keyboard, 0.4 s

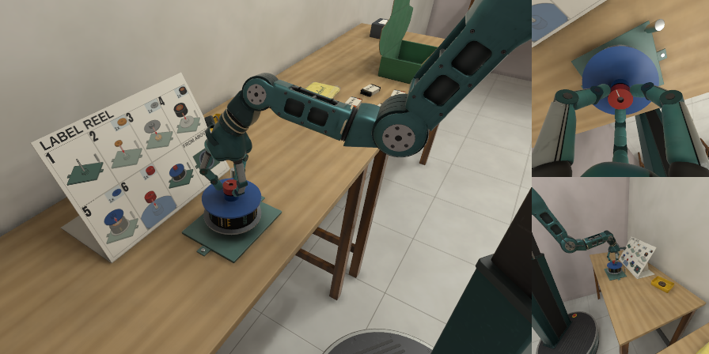R -76 562 685, 0 100 0, 100 0 2, 35, tips 0 -26 152, 22 13 151, -22 13 151. Base. Camera 687, 0 62 79, 100 -1 0

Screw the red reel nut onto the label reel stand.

> d1 w1 q38 l1 z13 thumb 0 -7 0 index 6 3 0 middle -5 3 0
